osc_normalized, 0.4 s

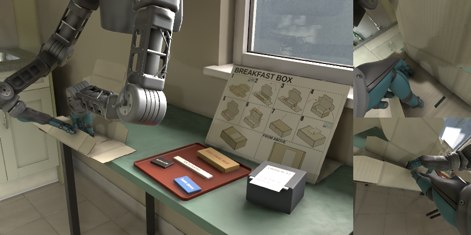R 290 -162 815, -11 3 -99, -95 29 11, 30, tips 56 104 74, 30 146 94, 2 152 103, -18 145 97. L 144 -135 818, -14 -2 -99, 2 100 -3, 80, tips 17 2 125, 21 -93 126, 5 -92 125, -13 -95 122. Base. Camera 507 1123 1330, -48 -81 -33, -86 51 0

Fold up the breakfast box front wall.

[-0.045, -0.004, -0.105, -0.006, -0.004, 0.018, 0.38, 0.012, 0.003, -0.003, -0.022, -0.010, 0.013, 0.009, 0.002, 0.002, 0.000, 0.000, 0.000, 0.000, 0.000, 0.000, 0.000, 0.000, 0.000, -0.36, 0.001, -0.016, 0.000, 0.000, 0.000, 0.000, -0.001, 0.006, 0.003, 0.000, 0.000, 0.000, 0.000, 0.000, 0.000]
